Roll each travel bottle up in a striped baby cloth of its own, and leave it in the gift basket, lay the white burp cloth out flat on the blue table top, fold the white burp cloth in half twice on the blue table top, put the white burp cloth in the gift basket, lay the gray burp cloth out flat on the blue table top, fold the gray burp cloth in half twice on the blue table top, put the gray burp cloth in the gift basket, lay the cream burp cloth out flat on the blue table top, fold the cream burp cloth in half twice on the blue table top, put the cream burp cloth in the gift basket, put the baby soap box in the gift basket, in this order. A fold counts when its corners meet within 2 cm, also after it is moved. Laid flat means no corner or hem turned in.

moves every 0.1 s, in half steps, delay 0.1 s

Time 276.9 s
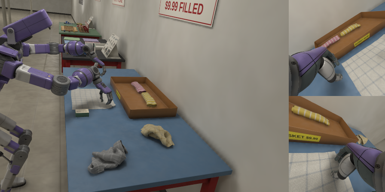C521 R453661616501600503593500463037t515521624i521573625m504573625r487573622e397616554 L425636692498599485403495478031t515476624i521431625m504430625r487430622e328598704

R499512502
Re503496499
hold
hold
hold
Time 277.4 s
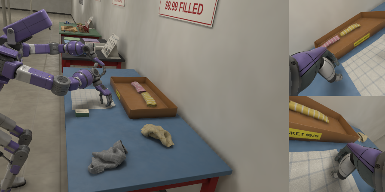C521 R453663616501600503592500462037t515521624i521573625m504573625r487573622e397616555 L425636692498599485403495478031t515476624i521431625m504430625r487430622e328599704

R500502500
R500506500
R500508500
R500508500
hold
Ri499500500
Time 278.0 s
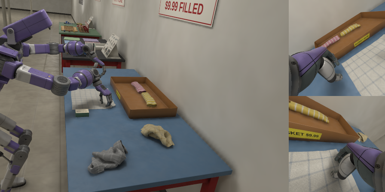C521 R453663616501600503592500462037t515520624i521573625m504573625r487573622e397616555 L425636692498599485403495478031t515476624i521431625m504430625r487430622e328599704

L502500501
Ri499501500m500501501
Ri500501500
Rt501501501
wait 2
Rt501503500i500499500m500499501r500497500
R497510501t500506499i500495500m500496500r500494500
R496508500m500495500
R493508502t500505500i500495500m500495500r500494500
R493508502t500504500i500495500m500496500r500494500
